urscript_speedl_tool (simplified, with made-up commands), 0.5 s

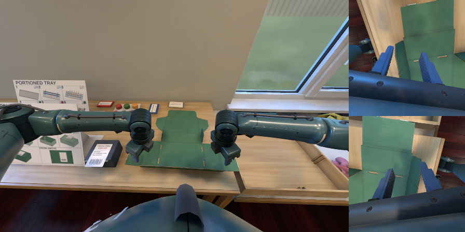R 200 458 269, 22 97 5, 31 -2 -95, 50. L -141 459 283, -19 98 7, 43 2 90, 51. Base. Camera 575, 0 66 75, 100 0 0

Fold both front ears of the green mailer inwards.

right: speedl(in_tool([0.001, 0.034, 0.021, -0.11, 0.05, 0.58]), a=5)
right: rq_move(140)
left: speedl(in_tool([0.002, -0.034, 0.021, 0.12, 0.07, -0.62]), a=5)
left: rq_move(137)
set_base([0.000, 0.000, 0.000])
